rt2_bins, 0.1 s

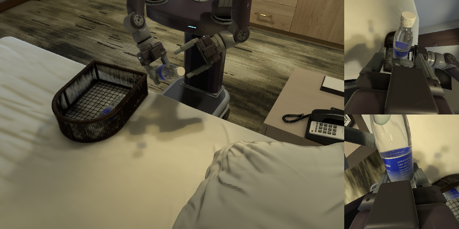R 498 144 231, 4 56 -83, 94 -31 -16, 59. L 469 215 298, 70 -59 -39, -3 -58 81, 85. Camera 1276 675 912, -62 -39 -68, -53 85 -1

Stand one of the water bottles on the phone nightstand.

0 128 129 128 128 128 128 123 128 128 128 128 128 128 24
